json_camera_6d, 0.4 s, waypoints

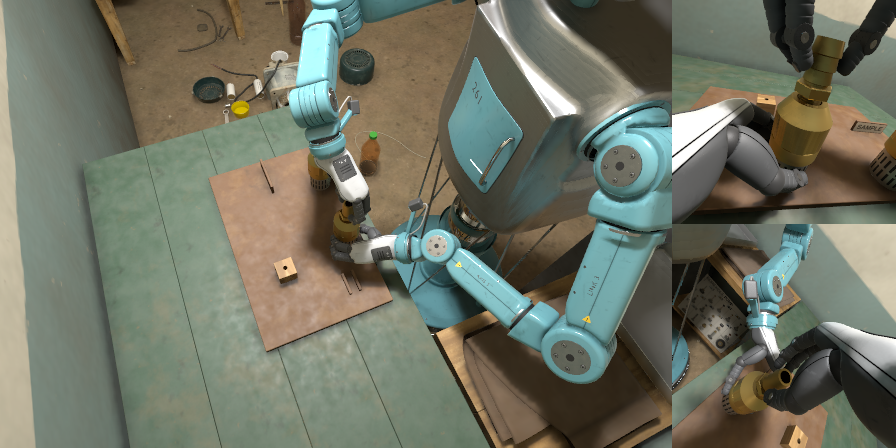R 26 -36 835, -3 47 88, 53 76 -38, 30, tips 15 25 124, 24 70 126, 7 69 126. L 23 24 942, -48 -31 82, 82 -48 30, 42, tips 16 -17 124, 21 -74 125, 4 -75 125. Base. Camera 1664, 3 -48 -88
{"right": {"position": [0.026, -0.036, 0.835], "rotation": [0.846, -0.457, 0.274, 0.532, 0.756, -0.382], "gripper": 0.030, "thumb": [0.015, 0.025, 0.124], "index": [0.024, 0.070, 0.126], "middle": [0.007, 0.069, 0.126]}, "left": {"position": [0.023, 0.024, 0.942], "rotation": [-0.303, -0.819, -0.487, 0.822, -0.483, 0.301], "gripper": 0.042, "thumb": [0.016, -0.017, 0.124], "index": [0.021, -0.074, 0.125], "middle": [0.004, -0.075, 0.125]}, "base": [0.000, 0.000, 0.000]}

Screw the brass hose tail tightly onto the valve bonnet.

{"right": {"position": [0.026, -0.035, 0.837], "rotation": [0.100, -0.874, 0.476, 0.994, 0.103, -0.021], "gripper": 0.029, "thumb": [0.015, 0.025, 0.124], "index": [0.024, 0.069, 0.125], "middle": [0.007, 0.069, 0.125]}, "left": {"position": [0.021, 0.024, 0.941], "rotation": [-0.046, -0.899, -0.436, 0.991, -0.095, 0.091], "gripper": 0.027, "thumb": [0.022, -0.056, 0.111], "index": [0.021, -0.050, 0.119], "middle": [0.004, -0.061, 0.121]}, "base": [0.000, 0.000, 0.000]}
